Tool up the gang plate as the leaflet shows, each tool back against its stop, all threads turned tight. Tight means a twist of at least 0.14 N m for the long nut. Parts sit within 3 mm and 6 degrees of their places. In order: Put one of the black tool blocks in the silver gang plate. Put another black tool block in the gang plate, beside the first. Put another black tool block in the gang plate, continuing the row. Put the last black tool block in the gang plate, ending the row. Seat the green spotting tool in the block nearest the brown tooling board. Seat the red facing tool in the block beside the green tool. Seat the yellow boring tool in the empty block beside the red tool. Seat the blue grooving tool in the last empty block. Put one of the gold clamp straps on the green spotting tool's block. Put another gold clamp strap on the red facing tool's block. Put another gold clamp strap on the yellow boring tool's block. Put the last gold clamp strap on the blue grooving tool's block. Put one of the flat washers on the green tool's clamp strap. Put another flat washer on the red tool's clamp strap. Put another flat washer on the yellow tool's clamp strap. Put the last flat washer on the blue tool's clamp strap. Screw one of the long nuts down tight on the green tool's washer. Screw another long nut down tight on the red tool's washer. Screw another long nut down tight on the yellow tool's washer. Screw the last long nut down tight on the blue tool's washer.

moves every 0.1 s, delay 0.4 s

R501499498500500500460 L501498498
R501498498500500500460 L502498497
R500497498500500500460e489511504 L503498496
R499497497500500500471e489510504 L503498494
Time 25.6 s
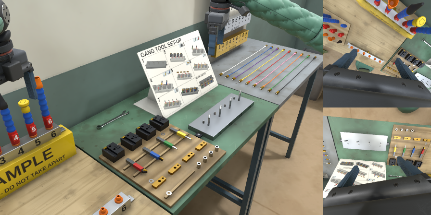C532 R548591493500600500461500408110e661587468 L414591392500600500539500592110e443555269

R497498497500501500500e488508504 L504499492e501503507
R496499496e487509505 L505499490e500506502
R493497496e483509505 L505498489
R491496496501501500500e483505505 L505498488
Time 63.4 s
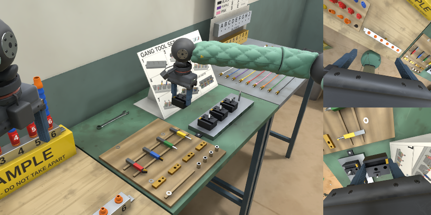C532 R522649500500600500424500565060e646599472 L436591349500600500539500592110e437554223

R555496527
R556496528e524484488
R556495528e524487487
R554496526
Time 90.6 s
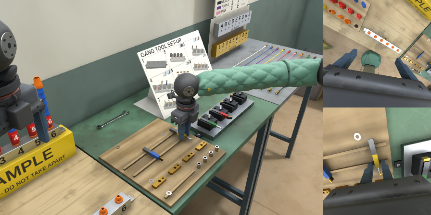C532 R521669467500600500565500576024e647602471 L436591349500600500539500592110e437554224

R500498499501500500496
hold
R501498498500500500500
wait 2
R501493499
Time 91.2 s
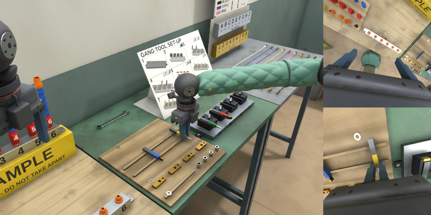C532 R521669467500600500565500576011e648602471 L436591349500600500539500592110e437554224

R501485499
R503472501
R509462505
R521463513
R533471521501500501500
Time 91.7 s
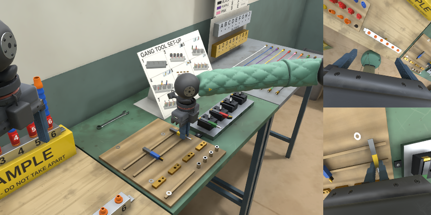C532 R521669467500600500565500576011e648602471 L436591349500600500539500592110e437554224

R544484528
R551493534501500501500
R552498535501500502500e538473483
R552498535502500502500
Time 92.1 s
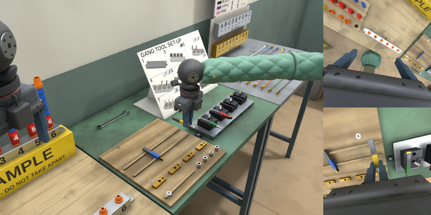C532 R526656470500600500565500576011e653597470 L436591349500600500539500592110e437554224

R552497535
R553498535502501501500
R551498534
R548497532501500501500e520485485
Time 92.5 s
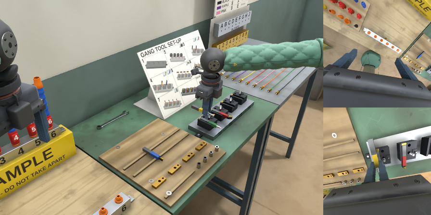C532 R546652484498600501565500576011e672582463 L436591349500600500539500592110e437554224

R538498525501500501500e515493489
R526500517
R514506508501500500500
R505512502
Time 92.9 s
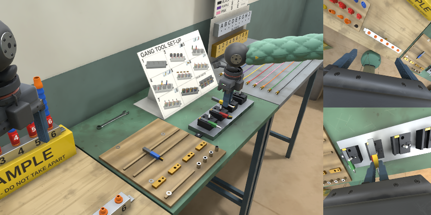C532 R568652499496600504565500576011e687570453 L436591349500600500539500592110e437554223

R501512499
R501507499
R501502499
hold
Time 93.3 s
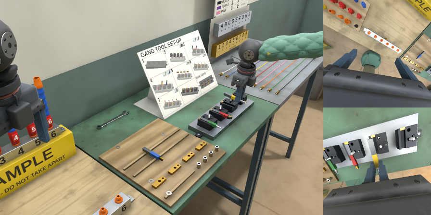C532 R580653507495600504565500576011e692566448 L436591349500600500539500592110e437554224

hold
hold
R500501498
R500505498
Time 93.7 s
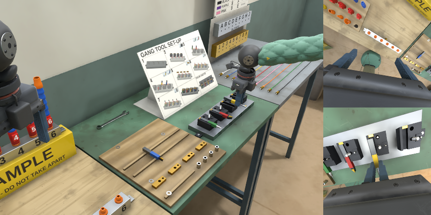C532 R580658508495600505565500576011e692567449 L436591349500600500539500592110e437554224

R501506499
R501505499
R501503499
R501501499
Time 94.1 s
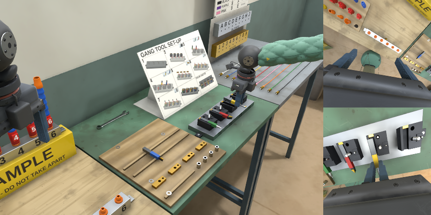C532 R580659507495600504565500576011e692567449 L436591349500600500539500592110e437554224

R501500499
R502500500
hold
R502501501
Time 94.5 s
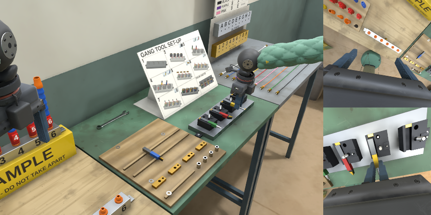C532 R580661507495600504565500576011e691567450 L436591349500600500539500592110e437554224

hold
R501499499
R501499498500500499500
R500500497499500498500
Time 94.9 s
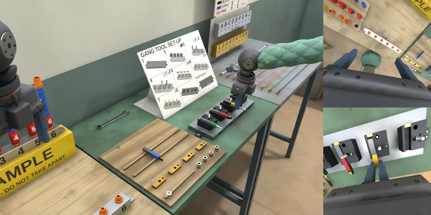C532 R581662508495600505565500576011e691567449 L436591349500600500539500592110e437554224

R499500498497500497500
R499499498497500497500
R498499499498500498500
R498498500499500499500
